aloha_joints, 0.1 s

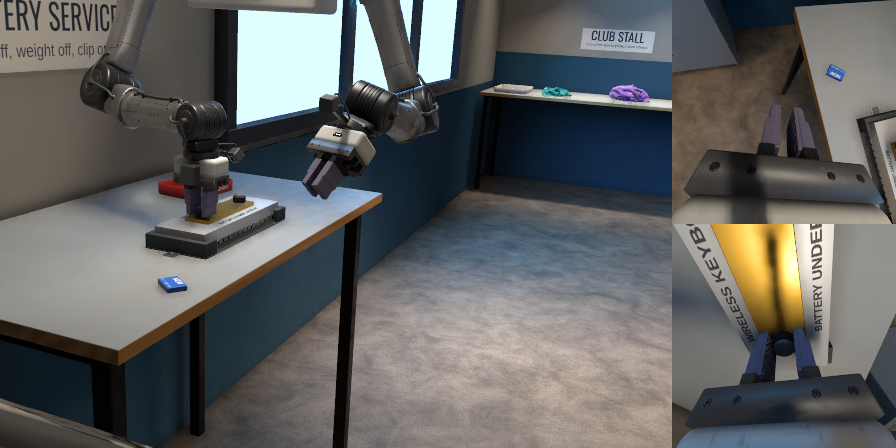R joints 22 11 -67 93 24 -91 73, 334 14 69, 0 0 -100, 13 99 0, 25. L joints -2 21 2 106 39 -61 155, 493 302 179, 64 -31 -70, -44 -90 0, 12. Torso joints 609. Base. Camera 1587 646 442, -93 -26 -27, -29 96 5
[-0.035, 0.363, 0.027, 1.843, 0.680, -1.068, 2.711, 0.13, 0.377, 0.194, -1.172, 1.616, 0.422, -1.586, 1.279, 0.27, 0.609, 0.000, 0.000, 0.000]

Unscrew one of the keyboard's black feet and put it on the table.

[-0.035, 0.363, 0.027, 1.841, 0.681, -1.066, 2.710, 0.13, 0.488, 0.231, -1.319, 1.616, 0.531, -1.528, 0.870, 0.00, 0.609, 0.000, 0.000, 0.000]
